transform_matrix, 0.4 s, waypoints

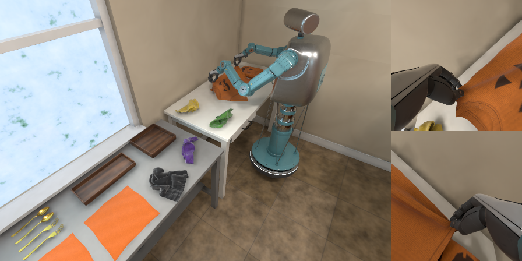R 616 -226 931, 10 0 -100, 100 0 10, 0, tips 16 45 122, 21 55 126, 4 55 125. L 617 192 932, 10 1 -100, -100 0 -10, 0, tips 19 -45 122, 22 -60 125, 4 -54 124. Base. Camera -271 1543 1759, 48 -59 -65, -79 -61 -4
right matrix: -0.001 0.995 0.098 0.616 1.000 0.001 -0.002 -0.226 -0.002 0.098 -0.995 0.931; gripper: 0.000; thumb: 0.016 0.045 0.122; index: 0.021 0.055 0.126; middle: 0.004 0.055 0.125
left matrix: -0.002 -0.995 0.096 0.617 -1.000 0.002 0.005 0.192 -0.005 -0.096 -0.995 0.932; gripper: 0.000; thumb: 0.019 -0.045 0.122; index: 0.022 -0.060 0.125; middle: 0.004 -0.054 0.124
base: 0.000 0.000 0.000

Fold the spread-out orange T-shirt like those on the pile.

right matrix: -0.001 0.995 0.098 0.617 1.000 0.001 -0.001 -0.226 -0.002 0.098 -0.995 0.933; thumb: 0.020 0.078 0.103; index: 0.019 0.029 0.112; middle: 0.005 0.042 0.118
left matrix: -0.002 -0.995 0.101 0.617 -1.000 0.002 0.004 0.192 -0.005 -0.101 -0.995 0.934; thumb: 0.021 -0.075 0.104; index: 0.019 -0.033 0.112; middle: 0.005 -0.045 0.119
